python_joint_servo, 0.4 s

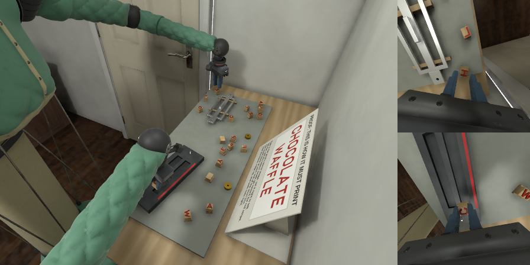R joints 48 45 -76 123 -115 89 19, 536 -110 78, -12 9 -99, 80 -58 -15, 19. L joints 45 63 -57 89 70 -81 60, 755 556 71, 0 1 -100, -61 80 1, 28. Torso joints 871. Base. Camera 697 -542 709, -3 74 -67, 100 5 1
right.servo_j([0.841, 0.786, -1.320, 2.139, -2.009, 1.545, 0.338])
right.gripper.move(0.019)
left.servo_j([0.778, 1.091, -1.000, 1.557, 1.224, -1.410, 1.043])
left.gripper.move(0.028)
torso.move(0.871)
base.move(0.000, 0.000, 0.000)

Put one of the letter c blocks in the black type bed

right.servo_j([0.822, 0.782, -1.333, 2.118, -2.042, 1.519, 0.325])
right.gripper.move(0.013)
left.servo_j([0.778, 1.090, -1.000, 1.556, 1.224, -1.410, 1.043])
base.move(0.000, 0.000, 0.001)
